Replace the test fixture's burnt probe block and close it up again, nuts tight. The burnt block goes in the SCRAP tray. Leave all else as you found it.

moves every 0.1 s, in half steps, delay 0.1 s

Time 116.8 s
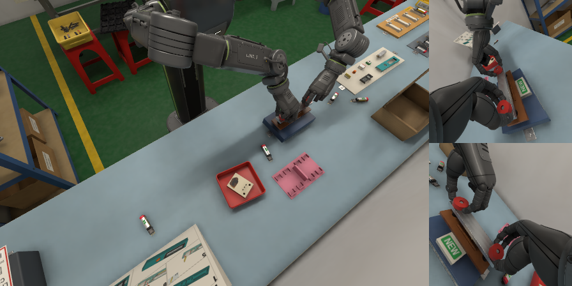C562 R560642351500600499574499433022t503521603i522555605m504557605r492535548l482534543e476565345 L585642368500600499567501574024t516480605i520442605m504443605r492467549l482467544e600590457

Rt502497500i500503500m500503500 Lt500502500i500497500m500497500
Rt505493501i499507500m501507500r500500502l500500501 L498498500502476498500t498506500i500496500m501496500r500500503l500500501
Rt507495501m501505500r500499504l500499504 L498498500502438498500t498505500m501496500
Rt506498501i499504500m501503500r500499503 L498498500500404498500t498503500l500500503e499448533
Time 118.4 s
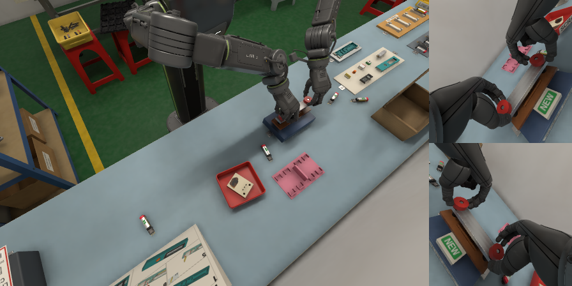C562 R560642351500600499574499433035t513515604i520563605m505563605r492534556l482533550e477565345 L585642368501600500475500597023t513478605i519442605m505442605r492466555l482467549e599578460

L500498500500608500500t501477491l501500498
L498498498498618500500t499477491i498514496m500513495r500500498l501500498
L498496498496622501500r500500498
L496496499497604503500t497477491m500512496r500500498l500500498
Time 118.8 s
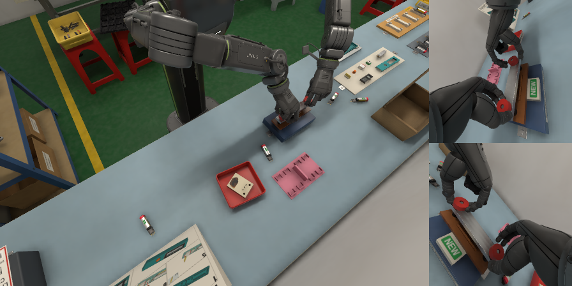C562 R560642351500600499574499433035t513515604i520563605m505563605r492534556l482533550e477565345 L586643368501600502532498595020t517476604i520443605m505443604r492466552l483467547e600583462

L494496501497568503500
L494496501t493477491i499514496m500510497r500500498l500500498
L494496501498514500500
Lt491477491r500499498l500499498
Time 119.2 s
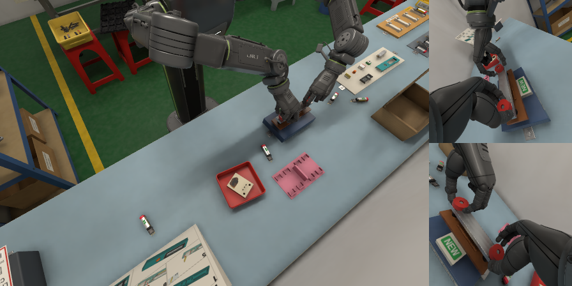C562 R560643351500600499574500433035t513515604i520563605m505563605r492534556l482533550e477565346 L586643368500600500564500577020t519476604i519443605m504445605r492466550l483467545e601590458

hold
Lt490476491
hold
Lt489476490i499513496r499499499l500499500
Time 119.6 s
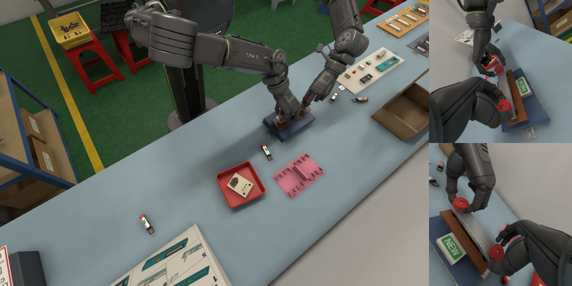C562 R560642351500600499574499433035t513515604i520563605m505563605r492534556l482533550e477565346 L586643368500600500565500576020t518476604i519443605m504445605r492466548l482466543e601590457

hold
hold
R496498499
Lt489476490i499512496m501510495r500499499l500499499
hold
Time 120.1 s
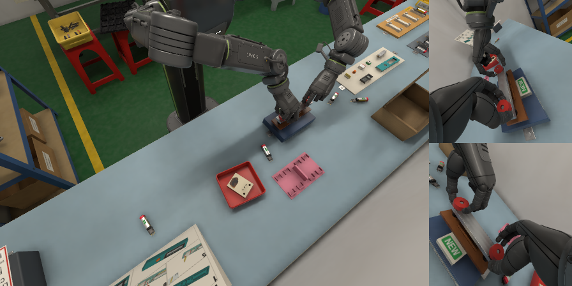C562 R560642351500600499574499433035t513515604i520563605m505563605r492534556l482533550e477565345 L586643368500600500565500576020t517477604i520444605m504444605r491465547l482465543e601590457

R496500501
hold
Rt500498500i500503500m500502500 Lt494482494i499508498m500508497
R496498501502502500500 L496498501500506500500t497494498i500503499m500503499
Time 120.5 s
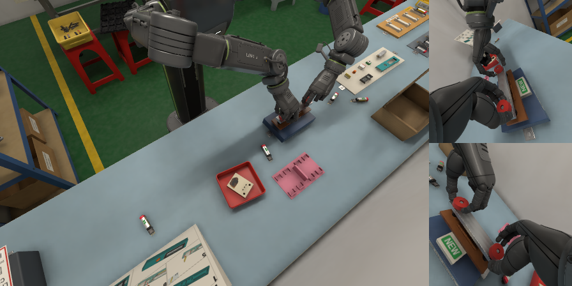C562 R560643351500600499574499433036t513515604i520563605m505564605r492534556l482533550e476565345 L585643368500600500565500576020t516477604i521444605m504444605r492464547l482464542e601590457

R496498501502506500500 L496498501500508500500t500501500i500499500m500499500
Lt500501500i500499500
Lt499501500i500498500m500498500
L498498500t499502500i500497500m500498500
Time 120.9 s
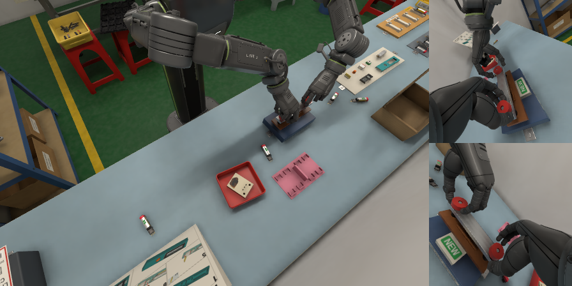C562 R559642351500600500572500431040t512513604i520566605m505565605r492534556l482533550e477565345 L585642368500600500567500574024t517479605i521443605m504443605r492464547l482464542e600591457

R498494500 L498494500t498506500i500494500m500494500r500501501l500501501
R498476500e497484507 L498476500t497510499i499493500m501492500l500502502e497484497
R496454501 L498454502t497507500m501494500r500500504l501502505
R487432507 L497432513t497503500r500501503l500501503
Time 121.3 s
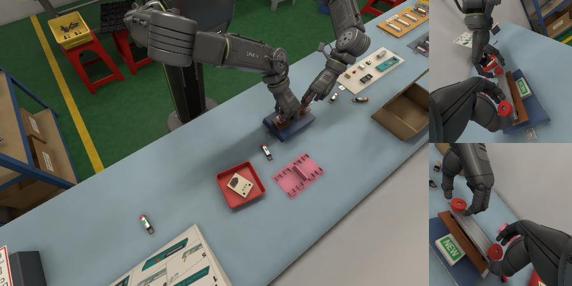C562 R560641351500600500572500431040t512513604i520566605m505565605r492534556l482533550e476565346 L585641368500600500567500574038t515486604i520436605m505436605r492465548l482466544e600590457

R474422512t500497500i500502500m500503500 L496422528t498501500i500498500m500498500r500501506
R446428524500498500500t500491500i500508500m500508500 L494426559500498500500t499506500i500493500m500493500l501501502
R420440536500496500500t500486500i500513500m500513500e430454499 L496440585500496500500t500512500i500487500m500488500r500500504l501501503
R414456539500494500500t500488500i500512500m500512500e430458499 L495454591t500513500i500487500m500487500r500500502
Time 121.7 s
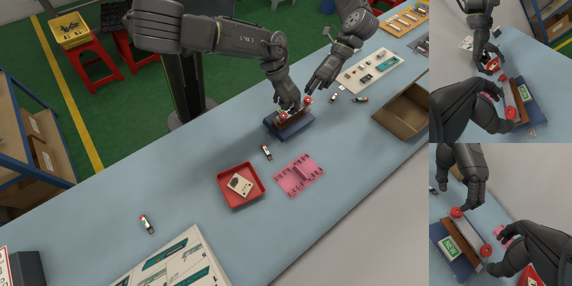C562 R555629353500600500572500431050t512508604i520571605m505571605r492534556l482533550e471558347 L585629373500600499567500574048t513491604i520430605m505430605r492466554l482467547e601585461

R426468535t500492500 L495468579500496500500
R449480521 L495480552l500500501
hold
hold
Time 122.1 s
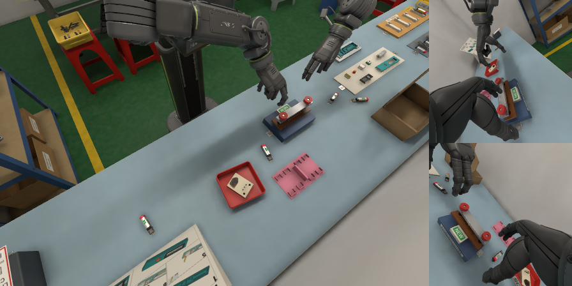C562 R544624358501600500574499433070t512498604i520580605m505580605r492534556l482533550e461552346 L585624385500600499565501576070t513502604i520420605m505420605r492466555l482468549e601584474

L498498502502500500500
R497500503
hold
hold
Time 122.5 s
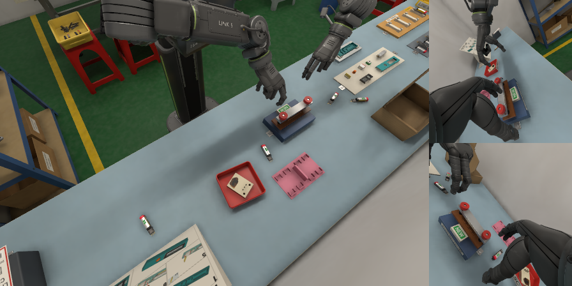C562 R543624358500600500574500433070t512497604i520580605m505580605r492534556l482533550e460552346 L585624385500600500565500576070t513502604i520420605m505419605r492466555l482468550e601584475

hold
hold
hold
hold
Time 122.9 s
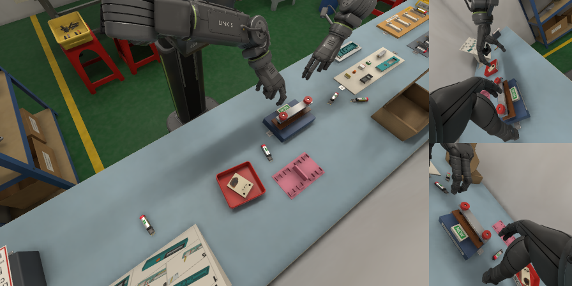C562 R543624358500600500574500433070t512497604i520580605m505580605r492534556l482533550e460552347 L585624385501600500565500576070t513502604i520420605m505419605r492466555l482468550e601584475

hold
hold
hold
hold
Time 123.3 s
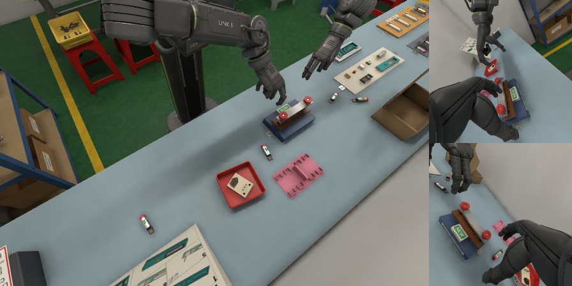C562 R543624358500600500574500433070t512497604i520580605m505580605r492534556l482533550e460552347 L585624385501600500565500576070t513502604i520420605m505419605r492466555l482468550e601584475

done
